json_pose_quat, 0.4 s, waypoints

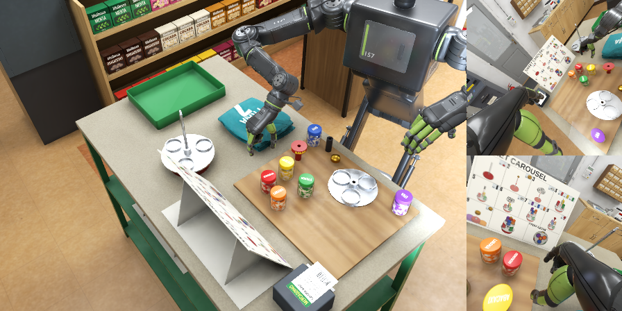R 519 -185 941, 14 17 -97, 90 -43 6, 41, tips 15 8 124, 15 85 125, 6 44 74, -10 40 66, -21 39 60. L 466 271 1202, -1 0 -100, -77 64 1, 96, tips 15 12 123, 21 -106 124, 4 -106 125, -13 -107 122, -28 -104 102. Base. Camera 1315 395 1955, -51 -46 -73, -62 78 -6
{"right": {"position": [0.519, -0.185, 0.941], "rotation": [0.034, -0.840, -0.530, -0.108], "gripper": 0.041, "thumb": [0.015, 0.008, 0.124], "index": [0.015, 0.085, 0.125], "middle": [0.006, 0.044, 0.074], "ring": [-0.010, 0.040, 0.066], "little": [-0.021, 0.039, 0.060]}, "left": {"position": [0.466, 0.271, 1.202], "rotation": [0.002, 0.423, -0.906, -0.002], "gripper": 0.096, "thumb": [0.015, 0.012, 0.123], "index": [0.021, -0.106, 0.124], "middle": [0.004, -0.106, 0.125], "ring": [-0.013, -0.107, 0.122], "little": [-0.028, -0.104, 0.102]}, "base": [0.000, 0.000, 0.000]}

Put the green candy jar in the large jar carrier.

{"right": {"position": [0.503, -0.022, 0.945], "rotation": [0.005, -0.781, -0.625, -0.018], "gripper": 0.042, "thumb": [0.014, 0.008, 0.124], "little": [-0.022, 0.039, 0.060]}, "left": {"position": [0.466, 0.272, 1.202]}}
